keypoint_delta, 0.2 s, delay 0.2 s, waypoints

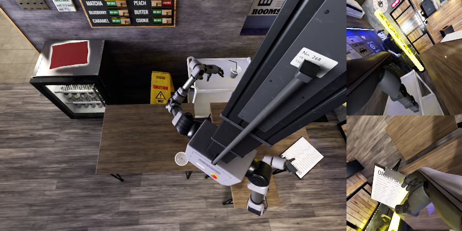R 887 1329 297, 92 16 35, -15 99 -6, 50, tips 15 14 124, 23 79 126, 5 79 126, -14 80 122, -35 80 110. L 342 1116 886, 37 93 6, -92 37 -14, 96, tips 15 13 123, 26 -105 125, 5 -106 126, -16 -107 122, -40 -102 103. Base. Camera 2200, 1 90 45, 100 -2 0

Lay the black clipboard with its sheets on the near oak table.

R499499500500500501500500501t500500500i500500500m500499500r500500500l500500500 L500501500t499501500i500500500m500500500r500500500l500500500 B422433519
